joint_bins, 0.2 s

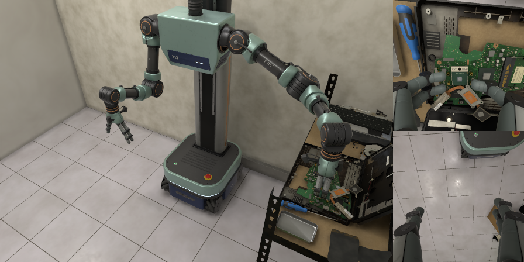R joints 6 0 110 0 -115 -90, 432 -237 636, 0 0 -100, 0 100 0, 126, tips 0 -75 146, 12 74 147, -12 74 147. L joints 18 68 61 60 -92 -25, 412 718 751, 2 6 -100, -100 -3 -3, 40, tips 0 29 129, 12 -28 131, -12 -28 130. Torso joints 528. Camera 1206 705 1537, -67 -42 -61, -51 86 -2

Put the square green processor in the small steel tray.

128 128 128 128 128 128 255 128 128 128 128 128 128 128 128 128 145 123 110 122 121 89 82 128 128 128 128 128 128 128 128 128 128
